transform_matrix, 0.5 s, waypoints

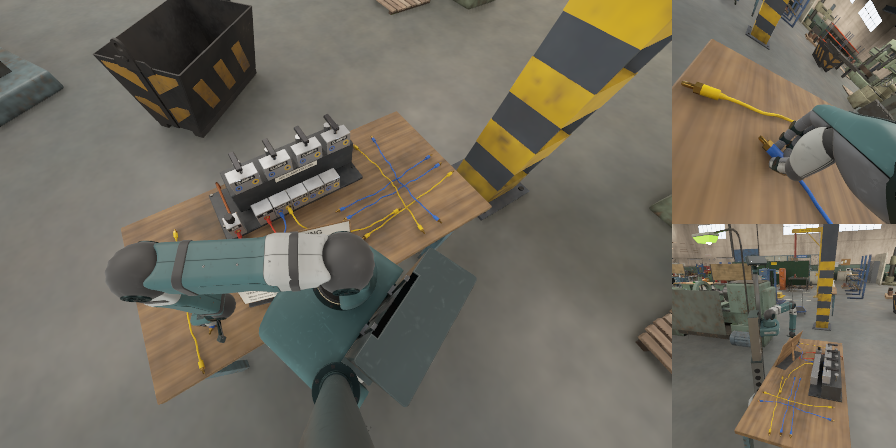R 389 330 834, -3 4 -100, 78 63 0, 8, tips 15 34 124, 21 60 125, 4 54 125. Base. Head -51 63. Camera -21 124 1811, 28 -35 -89, -78 -62 0
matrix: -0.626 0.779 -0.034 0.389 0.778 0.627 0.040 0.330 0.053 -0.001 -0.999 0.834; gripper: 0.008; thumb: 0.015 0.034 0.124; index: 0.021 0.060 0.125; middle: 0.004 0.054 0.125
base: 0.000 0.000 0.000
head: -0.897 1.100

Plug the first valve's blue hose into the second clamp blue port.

matrix: -0.488 0.864 -0.123 0.420 0.866 0.497 0.057 0.322 0.110 -0.079 -0.991 0.901; gripper: 0.000; thumb: 0.018 0.057 0.116; index: 0.020 0.045 0.119; middle: 0.005 0.047 0.121
head: -0.896 1.100
